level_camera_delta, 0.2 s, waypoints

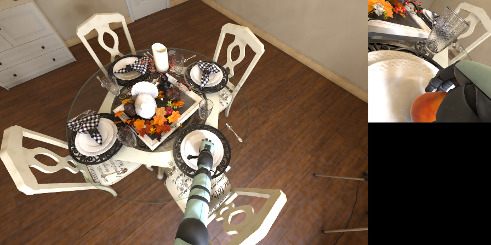R 117 931 306, 2 100 9, 25 -10 96, 64, tips 15 7 124, 24 86 125, 5 86 126, -14 86 122, -36 87 109. Base. Head 9 62. Camera 978, 0 88 47, 100 0 0

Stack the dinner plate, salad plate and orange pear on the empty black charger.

R500497500500500500501t500499500i500501500m500500500r500500500l500501500 B500500500 E501500
